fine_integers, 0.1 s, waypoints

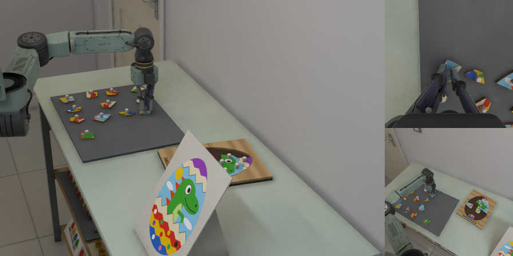R 719 271 858, 0 0 -100, -99 -13 0, 9. Base. Camera 126 -1505 1766, 35 81 -47, 92 -39 2
71874,27117,85848,23567,-20760,3,946,0,0,0

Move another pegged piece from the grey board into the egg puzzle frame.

71874,27116,87349,23577,-20759,18,43,-25,12,1
